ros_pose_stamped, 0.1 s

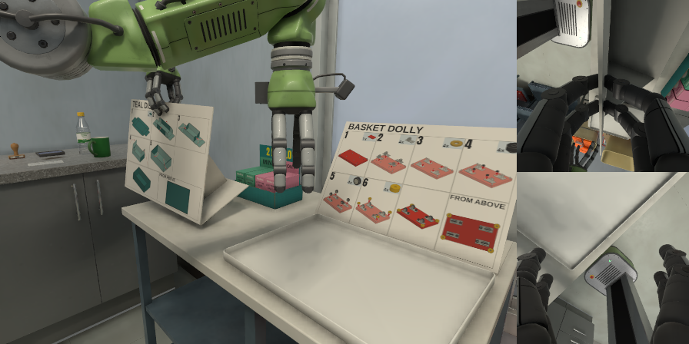R 469 -364 217, 0 0 -100, -70 -71 0, 126, tips 19 -75 146, 18 75 146, -18 75 146, -18 -75 146. L 522 161 306, -18 -30 -94, 97 10 -22, 0, tips 18 6 145, 18 -7 146, -18 -7 146, -18 5 146. Base. Camera 129 -661 320, 66 72 -23, 73 -68 -1
right_pose: {position: {x: 0.4695, y: -0.3638, z: 0.2169}, orientation: {x: 0.926, y: -0.379, z: -0.001, w: 0.002}}
right_gripper: {position: 0.1261}
right_thumb: {thumb_x: 0.0185, thumb_y: -0.0753, thumb_z: 0.1458}
right_index: {index_x: 0.0184, index_y: 0.0745, index_z: 0.1465}
right_middle: {middle_x: -0.0184, middle_y: 0.0751, middle_z: 0.1460}
right_ring: {ring_x: -0.0184, ring_y: -0.0751, ring_z: 0.1458}
left_pose: {position: {x: 0.5221, y: 0.1608, z: 0.3057}, orientation: {x: 0.648, y: 0.740, z: -0.176, w: 0.031}}
left_gripper: {position: 0.0000}
left_thumb: {thumb_x: 0.0181, thumb_y: 0.0059, thumb_z: 0.1453}
left_index: {index_x: 0.0184, index_y: -0.0067, index_z: 0.1463}
left_middle: {middle_x: -0.0184, middle_y: -0.0072, middle_z: 0.1462}
left_ring: {ring_x: -0.0184, ring_y: 0.0055, ring_z: 0.1463}
base: {forward: 0.0000, left: 0.0000, turn_left: 0.000}

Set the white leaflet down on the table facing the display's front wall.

right_pose: {position: {x: 0.4692, y: -0.3640, z: 0.2170}, orientation: {x: 0.926, y: -0.379, z: -0.001, w: 0.002}}
right_thumb: {thumb_x: 0.0185, thumb_y: -0.0754, thumb_z: 0.1458}
right_index: {index_x: 0.0184, index_y: 0.0752, index_z: 0.1459}
right_middle: {middle_x: -0.0184, middle_y: 0.0750, middle_z: 0.1460}
right_ring: {ring_x: -0.0184, ring_y: -0.0750, ring_z: 0.1459}
left_pose: {position: {x: 0.5200, y: 0.1105, z: 0.3042}, orientation: {x: 0.656, y: 0.733, z: -0.179, w: 0.029}}
left_thumb: {thumb_x: 0.0177, thumb_y: -0.0160, thumb_z: 0.1315}
left_index: {index_x: 0.0184, index_y: 0.0215, index_z: 0.1302}
left_middle: {middle_x: -0.0184, middle_y: 0.0243, middle_z: 0.1264}
left_ring: {ring_x: -0.0179, ring_y: -0.0242, ring_z: 0.1278}
base: {forward: 0.0000, left: 0.0001, turn_left: 0.000}
